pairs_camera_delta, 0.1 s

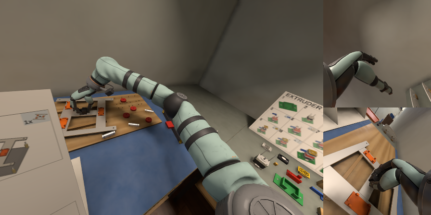R -321 14 446, -23 80 56, -88 8 -46, 12, tips 13 27 104, 20 51 106, 5 51 105. L -561 -44 -134, -70 20 69, 36 93 10, 79, tips 12 7 104, 18 -85 106, 3 -85 105. Base. Head -42 20. Camera 376, 24 -79 -56

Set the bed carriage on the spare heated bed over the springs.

R: position x=+4 y=-12 z=-8 grip=-12 thumb thumb_x=+1 thumb_y=+11 thumb_z=-3 index index_x=-1 index_y=-6 index_z=-2 middle middle_x=+0 middle_y=-6 middle_z=-2 | L: position x=+0 y=+0 z=+0 grip=+1 thumb thumb_x=+0 thumb_y=+0 thumb_z=+0 index index_x=+0 index_y=+0 index_z=+0 middle middle_x=+0 middle_y=+1 middle_z=+0 | base forward=+0 left=+0 turn_left=+0.0
